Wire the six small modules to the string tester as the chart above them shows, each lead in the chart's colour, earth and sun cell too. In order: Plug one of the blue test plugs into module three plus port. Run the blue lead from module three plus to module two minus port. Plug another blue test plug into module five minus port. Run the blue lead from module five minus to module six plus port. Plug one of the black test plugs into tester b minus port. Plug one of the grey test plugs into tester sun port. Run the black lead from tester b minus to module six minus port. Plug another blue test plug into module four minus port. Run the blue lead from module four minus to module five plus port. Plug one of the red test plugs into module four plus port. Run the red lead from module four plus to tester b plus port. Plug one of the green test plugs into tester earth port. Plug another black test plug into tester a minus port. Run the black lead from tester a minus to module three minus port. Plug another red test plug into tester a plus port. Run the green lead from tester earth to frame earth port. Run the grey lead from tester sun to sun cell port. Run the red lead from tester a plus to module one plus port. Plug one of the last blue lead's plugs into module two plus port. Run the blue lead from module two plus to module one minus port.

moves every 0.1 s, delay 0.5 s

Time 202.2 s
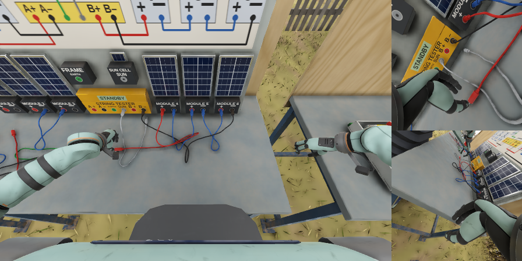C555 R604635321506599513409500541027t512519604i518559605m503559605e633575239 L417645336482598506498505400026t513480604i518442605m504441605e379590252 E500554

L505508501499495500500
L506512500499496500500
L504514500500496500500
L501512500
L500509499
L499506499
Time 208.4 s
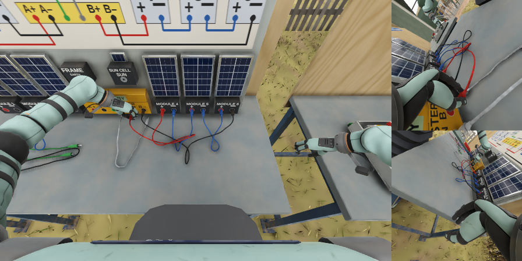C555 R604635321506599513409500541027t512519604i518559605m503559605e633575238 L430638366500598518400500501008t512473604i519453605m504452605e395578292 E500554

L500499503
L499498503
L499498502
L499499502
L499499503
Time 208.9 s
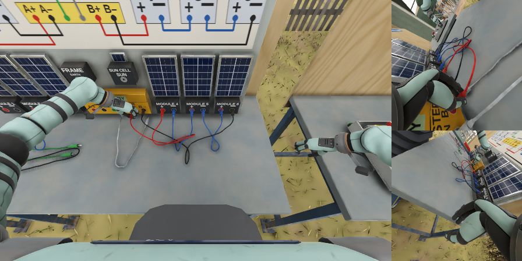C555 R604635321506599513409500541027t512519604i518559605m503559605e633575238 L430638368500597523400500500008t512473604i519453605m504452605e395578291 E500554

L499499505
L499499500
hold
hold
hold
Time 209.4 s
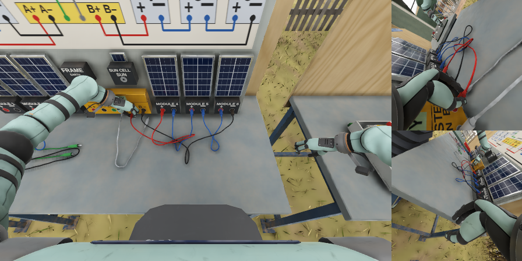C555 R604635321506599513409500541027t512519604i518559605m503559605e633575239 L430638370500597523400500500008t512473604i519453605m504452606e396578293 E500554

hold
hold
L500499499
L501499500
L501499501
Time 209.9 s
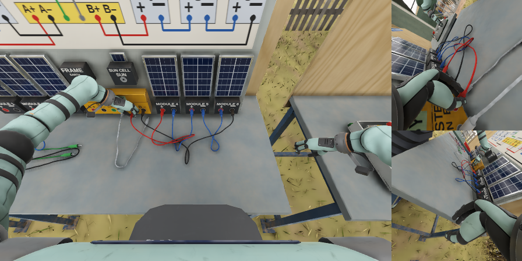C555 R604635321506599513409500541027t512519604i518559605m503559605e633575238 L430638370500597523400500500008t512473605i519453605m504452606e396578293 E500554

L500499502
hold
hold
L499498502t501484495i498509497m500506498
L499498502t500495499i499503499m500502499
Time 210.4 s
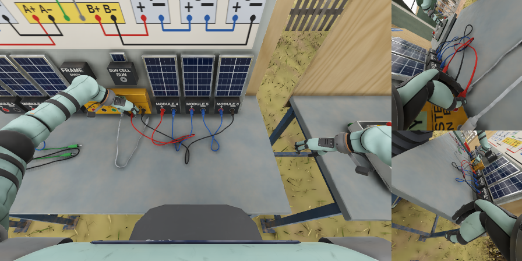C555 R604635321506599513409500541027t512519604i518559605m503559605e633575238 L430638370500597523400500500008t513473605i519453605m504452606e397579293 E500554

L499498502t500501500i501500500m500499500
Lt500501500i501499500m500499500
L498499497t499502500i500499500m500498500
L497500491499500500500t499502500i500498500m500498500
L498499491t500504499i500495499m500494499
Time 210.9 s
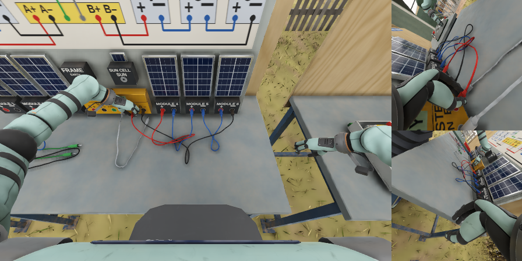C555 R604635321506599513409500541027t512519604i518559605m503559605e633575239 L430638371500597523400500500008t513473605i518452605m504452606e398579294 E500554

Lt500502499i500495499m500494499
Lt500500499i499496500
Lt500499500m499499500
Lt500497500i499501500m499502500
L499499500t500496500i500505500m499504500
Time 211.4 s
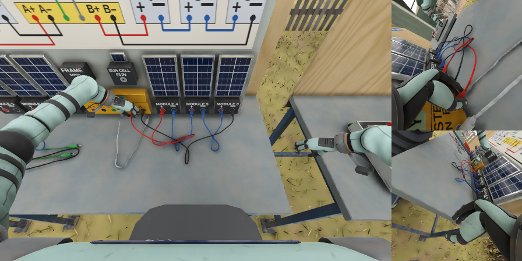C555 R604635321506599513409500541027t512519604i518559605m503559605e633575238 L430638369500597522400500500015t513477605i519449606m504449606e396579293 E500554

Lt500496500i500505500m500505500
L499498499t500497500i500505500m500505500
Lt500497500i500505500m500505500
Lt500497501i500505500m500499500
Lt500502501i500506500
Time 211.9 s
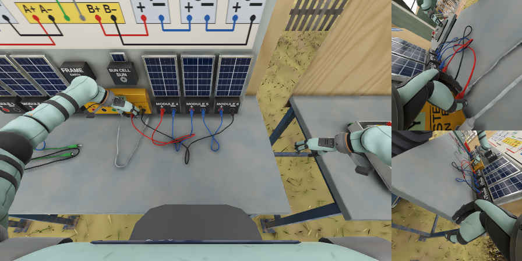C555 R604635321506599513409500541027t512519604i518559605m503559605e633575238 L430638369500597522400500500018t513476604i518446605m503445605e396579292 E500554

Lt500493498i499505498m500504498
Lt502477490i499514493m501510496
Lt504466481i498521487m501514494
Lt504468482i498521488
L498499501t504468482i497522488m500513494
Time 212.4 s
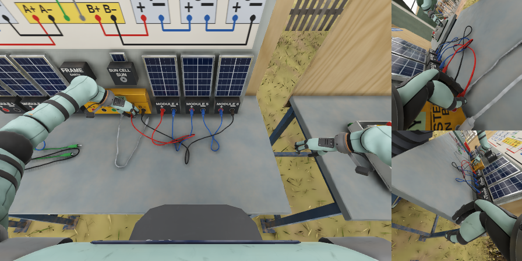C555 R604635321506599513409500541027t512519604i518559605m503559605e633575238 L430638369500597522400500500010t513473605i518452606m503449606e396579293 E500554

L498498504t504468482
L498498507t505465479i498525486m500516493
L497499509501500499500i498526485
L496499511t504469482i498524487m500514493
L495500514t503473487i498521490m500513494
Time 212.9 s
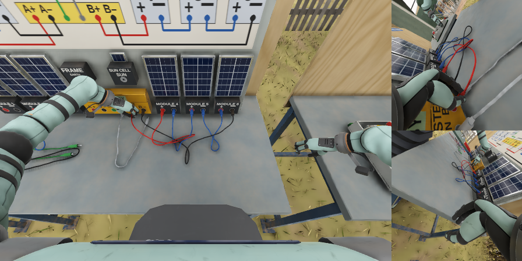C555 R604635321506599513409500541027t512519604i518559605m503559605e633575238 L430638369500597522400500500005t513470603i518454605m504451605e396579292 E500554

L495500516
L494501516
L494502513
L493502512t501479489i497520490m503512494
L495503512t500484492i497517492m502511495
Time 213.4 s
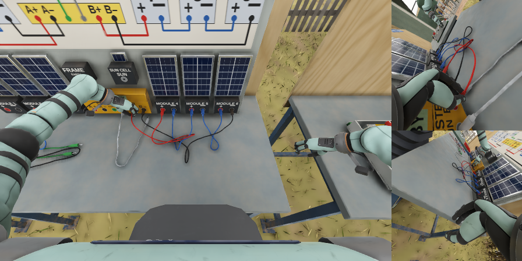C555 R603635322506599513409500541027t512519604i518559605m503559605e632575241 L429637372501597523400501501004t514468603i518453605m502450606e398579297 E500554

L497503511t499489495i497514494m502509496
L499503505t499493498i498513496m500508497
L500505498t499496499i501512497
L500505495t498500500i500508498m500503499
Li500506498
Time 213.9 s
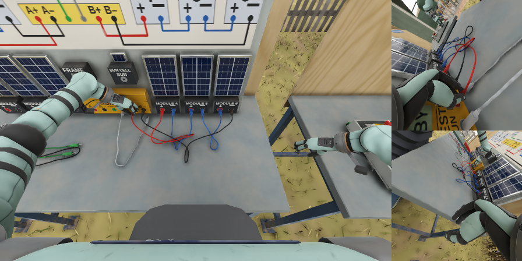C554 R603635322506599513409500541027t512519604i518559605m503559605e632575241 L428637375501597522400501502003t515466603i520450606m503449606e400578300 E500554

Lt500497500m500501500
hold
L498504499t501497500i500505499
L499501500t501499500i500502500
L499498500500501499500t500501500i499500500m500499500
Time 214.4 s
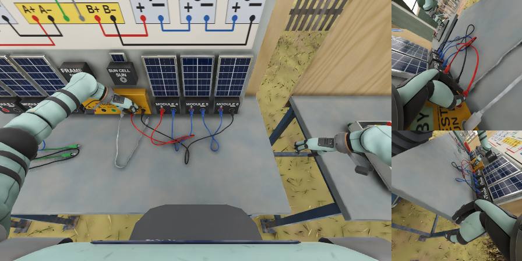C555 R603636321506599513409500541027t512519604i518559605m503559605e633575238 L429636372501597523400501500003t514468603i517452606m503453605e398578295 E500554

L499498500t500502500i500499500m500498500
L500497499t500503500i500498500m500497500
L500494496t500503500i500498500m500497500
L499490492500499500500t500507500i500493499m500493500
L497483483500497500500t500509501i500491499m500491500
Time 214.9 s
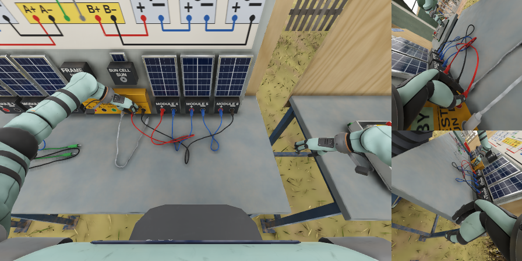C555 R604636321506599513409500541027t512519604i518559605m503559605e633575239 L430636372501597523400501500003t513468604i518451607m503453605e398578295 E500554

L495479472499496500500i500493499
L490483463498494500500t499504501e466485468
L485490458498492499500i500499500
L480496458498492499500t500501500
L477500460498493500500
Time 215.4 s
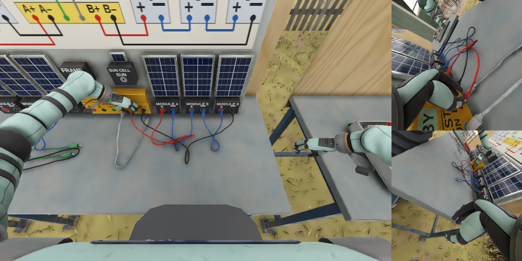C555 R604635321506599513409500541027t512519604i518559605m503559605e633575238 L430633370501597523400501500014t513474604i518446606m503447605e396577293 E500554

L475503462498493499500
L474505463498493499500
L473507464498493500500
L472509465498492500500
L471510466497492499500
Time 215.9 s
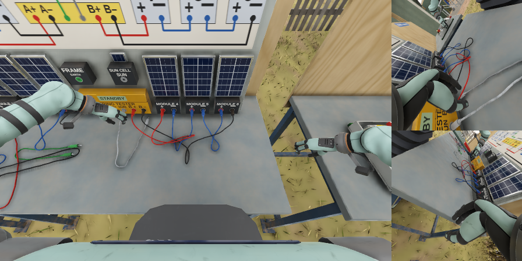C555 R604635321506599513409500541027t512519604i518559605m503559605e633575238 L422627350498598521401501486025t513479605i518441606m503441605e378570275 E500554

L472510468497491499500
L477509475498490500500e495483480
L485506483498490500500
L493503492498494499500
L498500498
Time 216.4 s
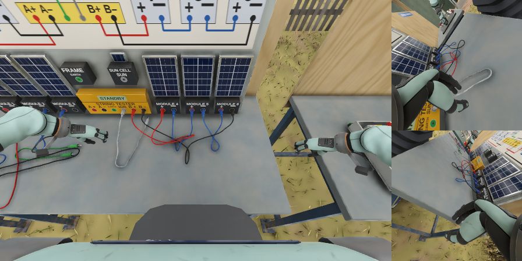C555 R604635321506599513409500541027t512519604i518559605m503559605e633575239 L409631332496598518404501473026t513480605i518441606m503441605e369562255 E500554

hold
hold
hold
L500498499 B500504500
B500510500
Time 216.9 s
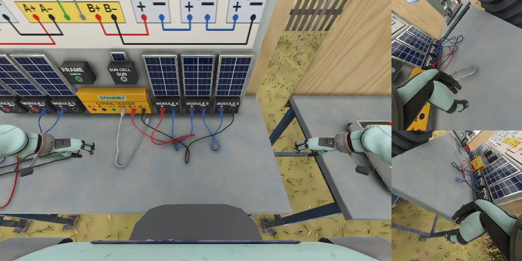C555 R604635321506599513409500541027t512519604i518559605m503559605e633575239 L398635320495599513409501458026t513480605i518441606m503441605e367555246 E500554

B500518500
B500525500
B500532499
B500538499
B500544500
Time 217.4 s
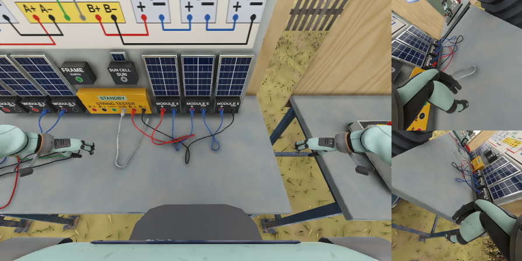C555 R603635321505599513409500541027t512519604i518559605m503559605e633575239 L398635320495599513409500458026t513480605i518441606m503441605e366555246 E500554

B499550500
B499555499
B500559499
B500563500
B500566500
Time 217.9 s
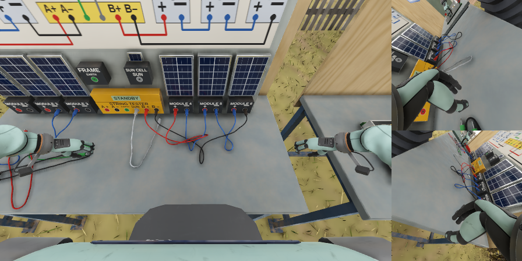C555 R603635321506599513409500541027t512519604i518559605m503559605e635575239 L398635320495599513409501458026t513480605i518441606m503441605e369555246 E500554

B500568499
B500569499
B499570499
B499570499
B500569499
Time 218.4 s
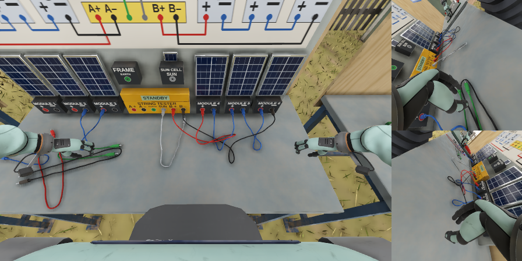C555 R603635321506599513409500541027t512519604i518559605m503559605e636575239 L398635320495599513409500458026t513480605i518441606m503441605e370555246 E500554

B500568500
B500565500
B500561499
B500557499
B499554500
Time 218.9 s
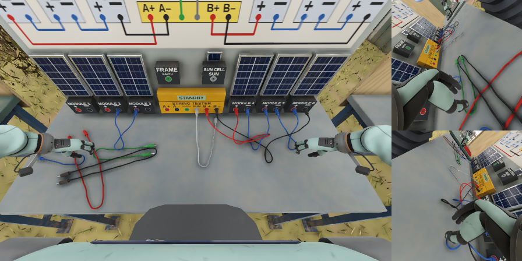C555 R604635321506599513409500541027t512519604i518559605m503559605e637575239 L398635320495599513409501458026t513480605i518441606m503441605e371555246 E500554

B499548500
B500542499
B500536499
B500530500
B500522500
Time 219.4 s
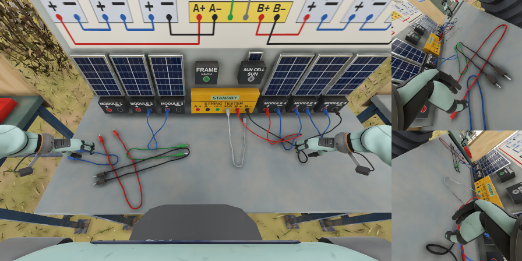C555 R604635321506599513409500541027t512519604i518559605m503559605e637575238 L399636320495599513409501458026t513480605i518441606m503441605e371555246 E500554

B500515500
B500508500
hold
hold
hold
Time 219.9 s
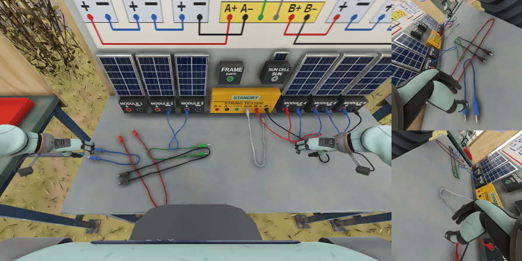C555 R604635321506599513409500541027t512519604i518559605m503559605e636575239 L399636320495599513409501458026t513480605i518441606m503441605e370555246 E500554

hold
hold
hold
R494495507500505500500
R488492516500511501500
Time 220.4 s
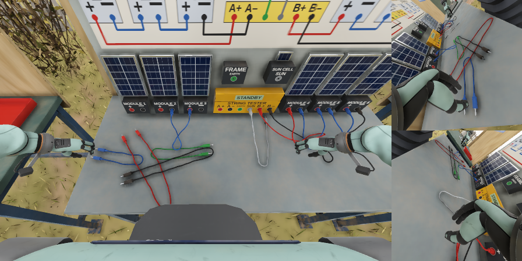C555 R604635321506599513409500541027t512519604i518559605m503559605e633575239 L398635320495599513409501458026t513480605i518441606m503441605e367555246 E500554

R479489525500513501500
R470488530500513501500
R463488530500512501500
R460488527501511500500
R458489524501511500500e487516529
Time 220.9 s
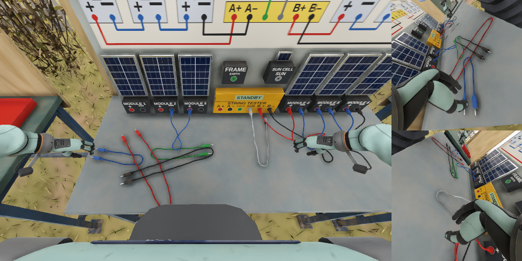C555 R602634324506599512411500546027t512519604i518559605m503559605e634575240 L398635320495599513409501458026t513480605i518441606m503441605e367555246 E500554

R456490521500510501500e483519530
R455491517500510501500e481519530
R454492514501510501500e478519529
R453494510501510501500e475520527
R452495506501510501500
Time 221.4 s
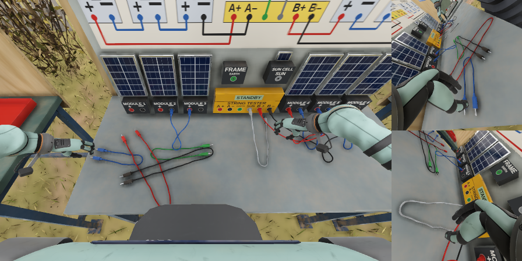C555 R583629339508599510425500566027t512519604i518559605m503559605e631578254 L398635320495599513409501458026t513480605i518441606m503441605e367555246 E500554

R452497502501510501500
R452500498500510501500
R452503493500510501500
R453505489501510501500
R455507484501510501500
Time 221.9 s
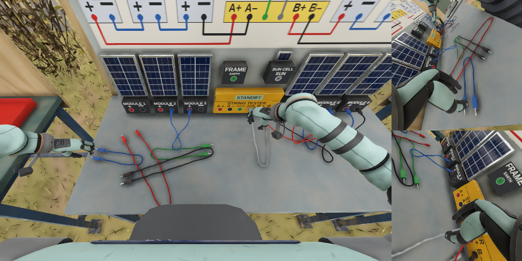C555 R558625347509599509439499579027t512519604i518559605m503559605e619588270 L398635320495599513409501458026t513480605i518441606m503441605e367555246 E500554

R457511480500511501500
R461516478500511501500
R465520476501511501500
R472524476501512501500
R479527478500512501500
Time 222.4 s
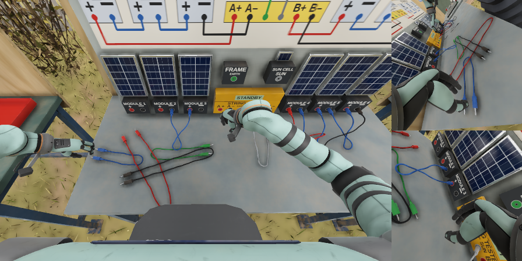C555 R531627345510599508455497589027t512519604i518559605m503559605e600600281 L398635320495599513409501458026t513480605i518441606m503441605e367555245 E500554

R489522485500509501500
R496515492500506500500
R500508496500503500500
hold
hold
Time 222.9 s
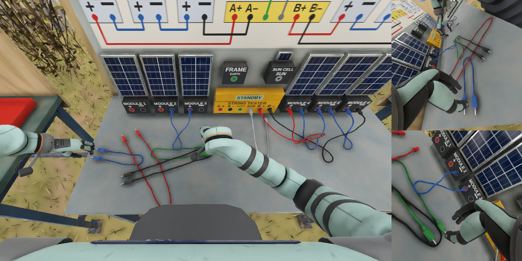C555 R511639333510599506476496597027t512519604i518559605m503559605e580613277 L398635320495599513409501458026t513480605i518441606m503441605e368555246 E500554

hold
hold
hold
R502498500
hold
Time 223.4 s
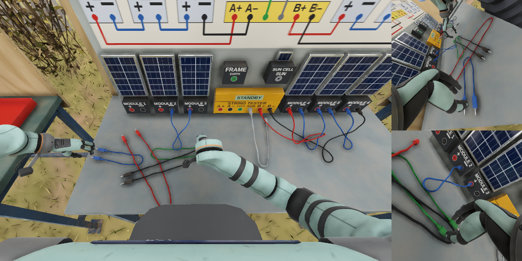C555 R509645330510599505484496599027t512519604i518559605m503559605e575617272 L398635320495599513409501458026t513480605i518441606m503441605e367555246 E500554

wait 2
R501505498
R502511498501501500500
R502513499
R501514499500501500500
R501512499e501499502
R501509499e502498503
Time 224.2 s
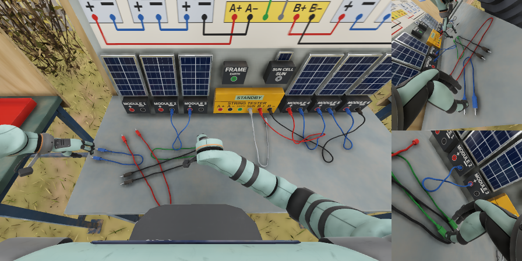C555 R509645330510599505484496599027t512519604i518559605m503559605e575616272 L398635320495599513409501458026t513480605i518441606m503441605e367555246 E500554

R501506499
R501503499
Rt501500500
hold
hold
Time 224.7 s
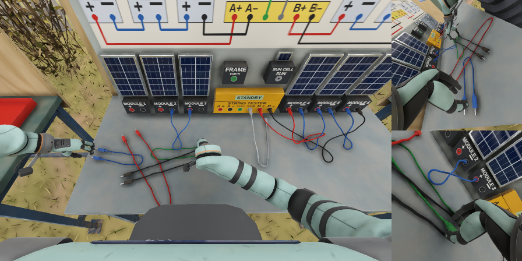C555 R510653330511599505485496599027t512519604i518559605m503559605e576617271 L398635320495599513409501458026t513480605i518441606m503441605e367555246 E500554

R501502500
R501503500t502500501
Rt502500501
hold
hold
Rt502502500i500498500m500497500
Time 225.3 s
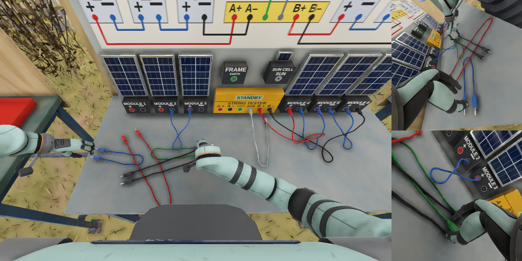C555 R510654330510599505485496599026t512520604i518559605m503559605e576616272 L398635320495599513409501458026t513480605i518441606m503441605e367555246 E500554

Rt501504500i500496500m500495500
Rm500495500
R502503500t501499500i500496500m500495500
Ri500496500m500495500
Ri500496500m500495500
Ri500496500m500495500
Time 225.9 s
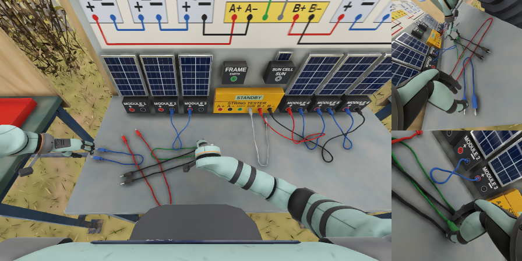C555 R509654330510599505485496599025t512521604i518558605m503558605e576616272 L398635320495599513409501458026t513480605i518441606m503441605e367555246 E500554

Ri500496500m500495500
Ri500496500m500495500
Ri500496500m500494500
Ri500495500m500498500
Ri500495500m500500499
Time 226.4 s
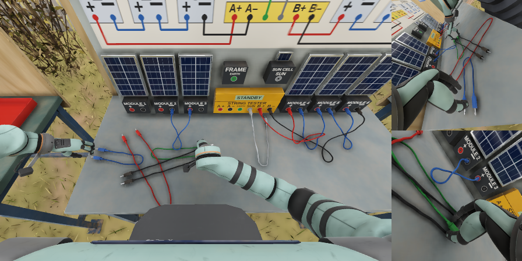C555 R510654330510599505485496599018t511521604i518552605m503550605e576616272 L399635320495599513409501458026t513480605i518441606m503441605e368555246 E500554

Ri500495500
Rt501501500i499498499m500498499
Rt502508499i499495498m500495499
Rt503516497i499490495m501493498
Rt503521495i499488494m501491497
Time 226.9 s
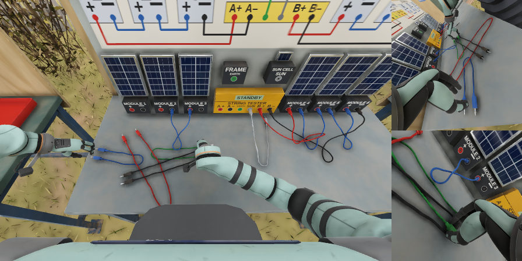C555 R510654330510599505485496599012t511520604i518546605m503544606e576616272 L399635320495599513409501458026t513480605i518441606m503441605e368555246 E500554

Ri499488494
R502502500t503523494m500491496
R502499500i498488495m500491496
R504494499500498499500
R509488495501490500500
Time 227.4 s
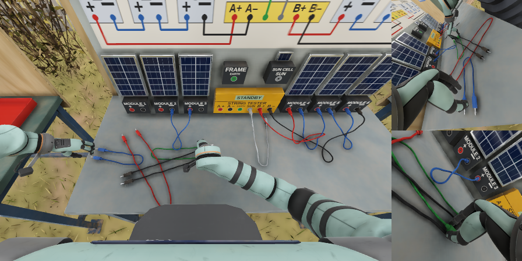C555 R510654330510599505485496599009t511521604i518542605m503543605e576616272 L399635320495599513409501458026t513480605i518441606m503441605e368555246 E500554

R515483490501482500500t503525492i497488494m501490495
R525484484500478500500
R534488480500478500500e557474499
R538492478500480500500e557469495
R538495477499482500500
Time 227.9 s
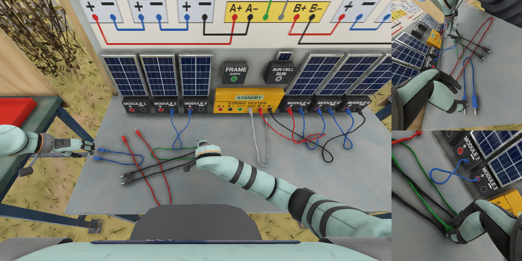C555 R510653330511599505484497599008t511520605i519540605m504541606e577616272 L399635320495599513409501458026t513480605i518441606m503441605e368555246 E500554

R538498477499483500500
R538500477500482500500
R538501477500481500500
R538503478499481500500
R534506480499480500500
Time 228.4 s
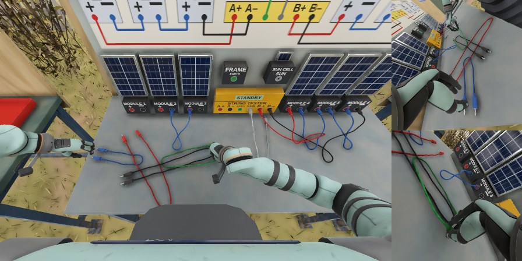C555 R524647321508599510449495586006t511522605i520539605m501541606e602605271 L398635320495599513409501458026t513480605i518441606m503441605e367555246 E500554

R527509484500480500500
R518511490500483500500
R509512496499488500500
R504509498499493500500t503520495i497490496m503492496
R501505499t502517495i497492496
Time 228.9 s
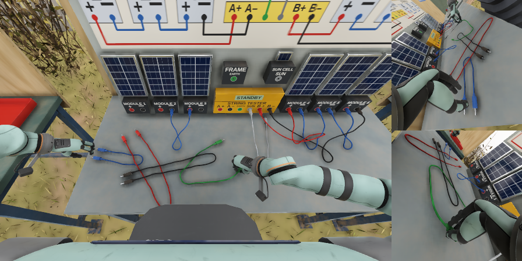C555 R544647309505599512423496563006t511522605i520539605m501541606e626584262 L398635320495599513409501458026t513480605i518441606m503441605e367555246 E500554

Rt502517496i498490496
Rt503520494i500489495
R501501499t503523494i499488495m498492496
Rt503525492i499488494m498492495
R501499499i497489495
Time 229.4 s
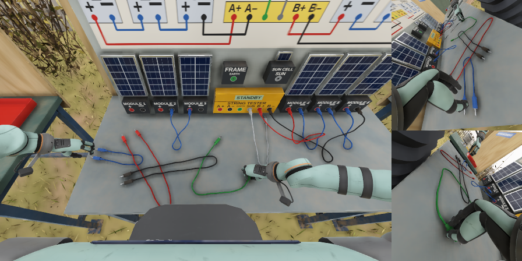C555 R552653305501599513408496540006t511522605i518540605m503541606e630573264 L398635320495599513409501458026t513480605i518441606m503441605e367555246 E500554

Rm501493496
Ri497490495
Rm499491495
R501499499
hold
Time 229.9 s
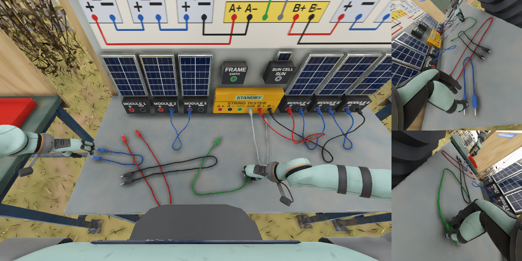C555 R552654305501599513408496540006t512521605i519539605m503540606e630573264 L398635320495599513409501458026t513480605i518441606m503441605e367555246 E500554

hold
Rt505524492i498492496m499490494
Rt505523493i498493497
Rt502511498i499497499m500496498
Rt499500500i501499500m501501500
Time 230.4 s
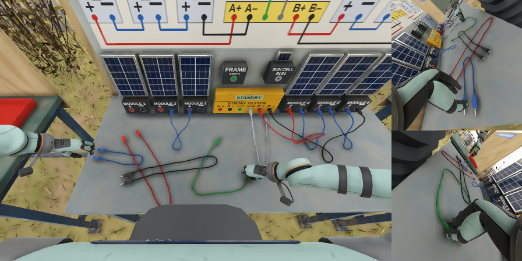C555 R552654305501599513408496540006t511521605i519538604m506540606e630572264 L398635320495599513409501458026t513480605i518441606m503441605e367555246 E500554

Rt499499500i501500500m502502501
Rt499499499i501500500m501502500
Rt500499499i501501500m501503500
Rt500498499i501503501m501504500
Rt501495500i501517502m501513500
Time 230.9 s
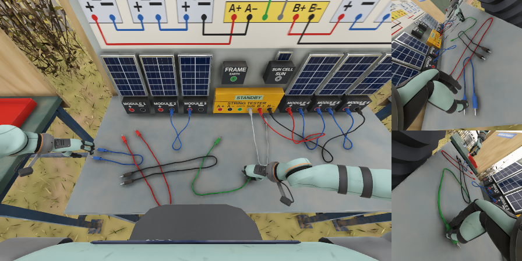C555 R552653305501599513408496540006t512521605i517539604m504539606e630572264 L398635320495599513409501458026t513480605i518441606m503441605e367555246 E500554

Rt501494500i500524501m499514500
Rt501497500i499518499m499512499
Rt501501500i499508499m498506500
Rt501503500i499500500m498503500
Rt501505500
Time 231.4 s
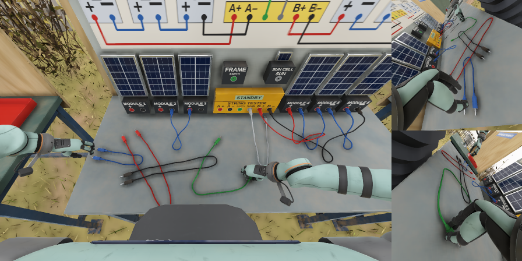C555 R552654305501599513408496540012t511517605i519539604m506543606e630572264 L398635320495599513409501458026t513480605i518441606m503441605e367555246 E500554

R500496499t500505500
R500493499t500505500
R500486499t500503500
R500477499
R500472499
